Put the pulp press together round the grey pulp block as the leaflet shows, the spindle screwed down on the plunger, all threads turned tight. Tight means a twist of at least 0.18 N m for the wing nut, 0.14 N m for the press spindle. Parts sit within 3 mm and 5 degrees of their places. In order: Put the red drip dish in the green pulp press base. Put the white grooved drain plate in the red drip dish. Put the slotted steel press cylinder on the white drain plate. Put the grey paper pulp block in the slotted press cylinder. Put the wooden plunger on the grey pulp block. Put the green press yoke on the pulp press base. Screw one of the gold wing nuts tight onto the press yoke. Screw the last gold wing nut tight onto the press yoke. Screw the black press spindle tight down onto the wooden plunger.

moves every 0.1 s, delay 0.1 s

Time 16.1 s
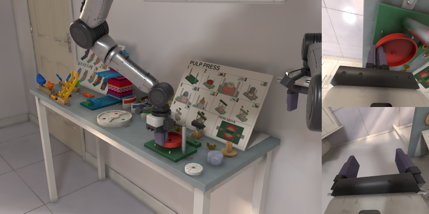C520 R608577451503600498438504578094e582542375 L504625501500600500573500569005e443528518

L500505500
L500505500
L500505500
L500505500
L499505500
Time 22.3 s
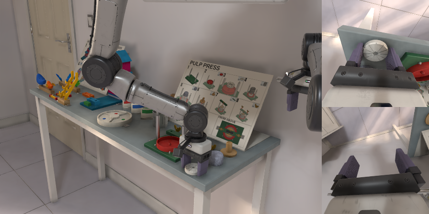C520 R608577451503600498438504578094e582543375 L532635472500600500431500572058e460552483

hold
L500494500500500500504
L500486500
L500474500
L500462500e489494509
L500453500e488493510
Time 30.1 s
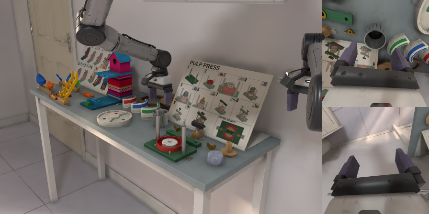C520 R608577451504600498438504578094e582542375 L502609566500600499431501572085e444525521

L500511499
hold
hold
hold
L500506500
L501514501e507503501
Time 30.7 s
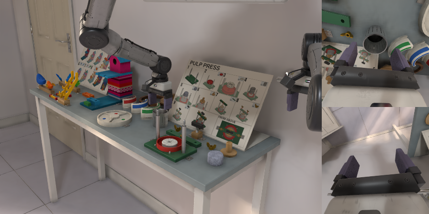C520 R608577451503600498438504578094e582542375 L502613566500600500431500572085e447528520

L501522500
L501524500
L500521499
L500515500
hold
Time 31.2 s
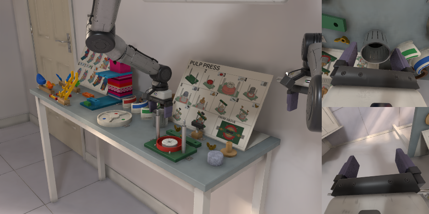C520 R608577451503600498438504578094e582543375 L503623566500600499431501572085e453532520

L500502500
hold
L500500500501500500474
hold
L500500500500500500500
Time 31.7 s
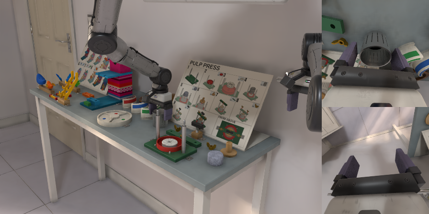C520 R608577451503600498438504578094e582543375 L503625566500600500431500572085e454532519

hold
hold
hold
hold
hold
L500493500
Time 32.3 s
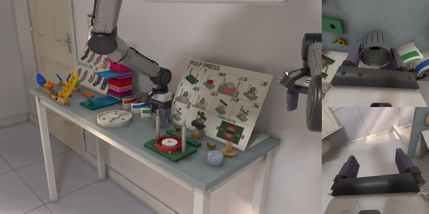C520 R608577451503600498438504578094e582543375 L503625566500600500431500572068e454532519

L500485500
L500471501
L500458502
L500449501
L499446500
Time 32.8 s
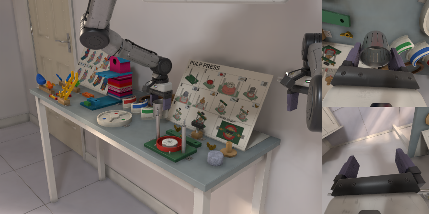C520 R608577451503600498438504578094e582543375 L503611566500600500431500572068e447528520

L500446495e477477507
L502449489
L504460476
L506472463
L507486453
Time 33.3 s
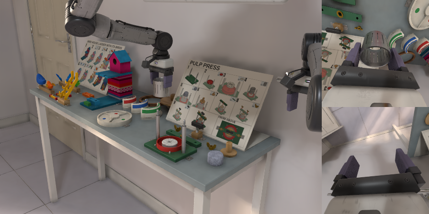C520 R608577451503600498438504578094e582543375 L504587558500600501431500572068e435518522

L508494448
L509499444
L509500444
L509501445
L509503447
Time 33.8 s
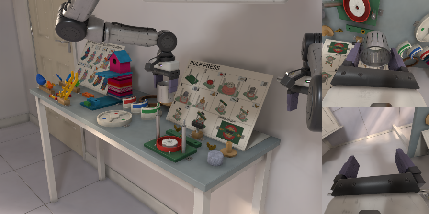C520 R608577451503600498438504578094e582543375 L509584530500600501431500572068e430521515

L508511452
L506521460e505515486
L504535473
L502545486
L500548494
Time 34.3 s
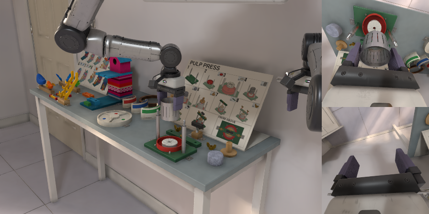C520 R608577451503600498438504578094e582543375 L512599510500600500431500572068e434531505

L500543498
L500531500
L500519501
L499508501
hold
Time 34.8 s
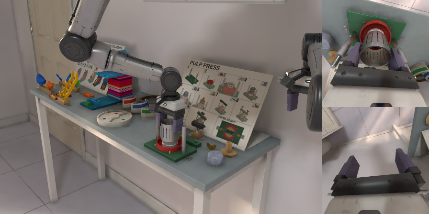C520 R608577451503600498438504578094e582543375 L512614509500600500431500572068e438535502

hold
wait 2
L500502500
L500504500
L501505500
L501505501
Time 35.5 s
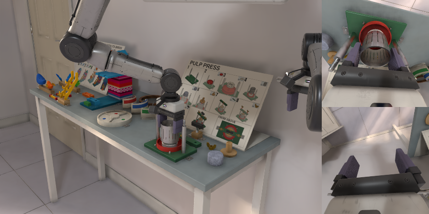C520 R608577451503600498438504578094e582543375 L512615509500600500431500572068e438536502

L500505500
L500504500
L499504500
L500504501
L500504500
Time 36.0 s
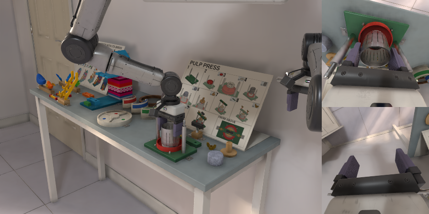C520 R608577451503600498438504578094e582543375 L513618509500600500431500572068e439537501

L500504500
L500505500
L500504500
L500503500
L500499500
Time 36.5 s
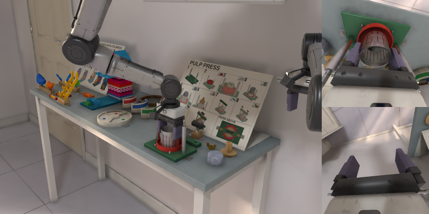C520 R608577451503600498438504578094e582543375 L512621509500600500431500572068e440538501

hold
hold
hold
hold
hold
L500500500500500500511
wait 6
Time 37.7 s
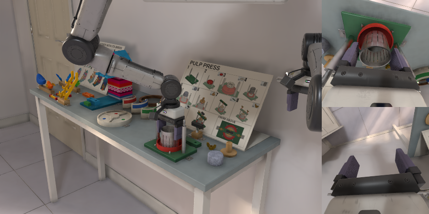C520 R608577451503600498438504578094e582543375 L512621509500600500431500572079e440538501

hold
L500494500
L500486500
L500472500
L500462500
L502457499
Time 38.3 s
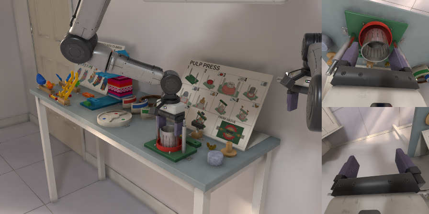C520 R608577451503600498438504578094e582543375 L513614509500600500431500572079e438536501

L507457496
L518465489
L529475482500500500493
L539487475e534520499
L544495472e542524496
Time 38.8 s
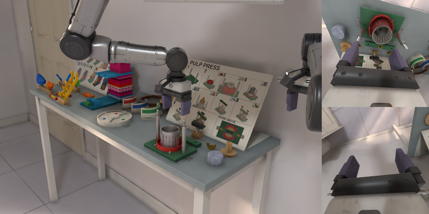C520 R607577451503600498438504578094e582543375 L519595505500600500431500572079e439535504

L547499471e547526492
L546502471e547524489
L542509473e544520487
L537518476e538516485
L526531482e528512485
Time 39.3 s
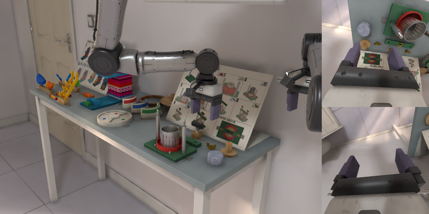C520 R608577451504600498438504578094e582543375 L545596489500600500431500572072e466549498

L516542489e518508486
L506546495e511506489
L502543499
L499532501
L499520500
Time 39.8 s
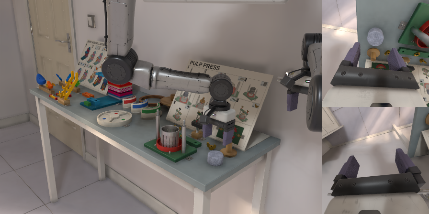C520 R608577451504600498438504578094e582543375 L552616485500600500431500572072e472552493

L499509500
hold
hold
L500504500
L500509500
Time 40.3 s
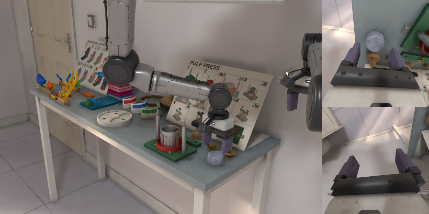C520 R608577451503600498438504578094e582543375 L551621485500600500431500572072e473552492

L500514500
L500516500
L501513500
L501509500
hold
